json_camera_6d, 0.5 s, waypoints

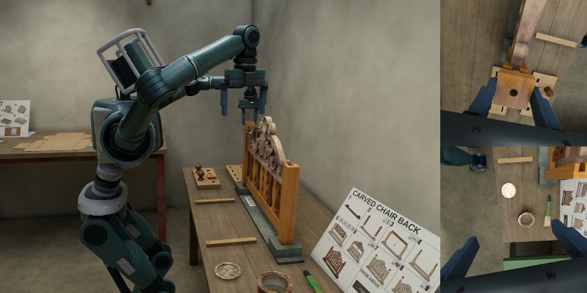R 69 -106 978, -2 96 27, 94 -8 34, 110. L 148 -122 1675, -2 96 27, -98 3 -18, 49. Base. Camera 1419, 2 -96 -27
{"right": {"position": [0.069, -0.106, 0.978], "rotation": [-0.346, -0.256, 0.903, 0.938, -0.075, 0.338], "gripper": 0.110}, "left": {"position": [0.148, -0.122, 1.675], "rotation": [0.184, 0.265, -0.946, -0.983, 0.027, -0.184], "gripper": 0.049}, "base": [0.000, 0.000, 0.000]}

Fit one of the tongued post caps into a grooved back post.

{"right": {"position": [0.069, -0.106, 0.978], "rotation": [-0.346, -0.257, 0.902, 0.938, -0.075, 0.338], "gripper": 0.110}, "left": {"position": [0.148, -0.112, 1.680], "rotation": [0.181, 0.266, -0.947, -0.983, 0.027, -0.181], "gripper": 0.039}, "base": [0.000, 0.000, 0.000]}
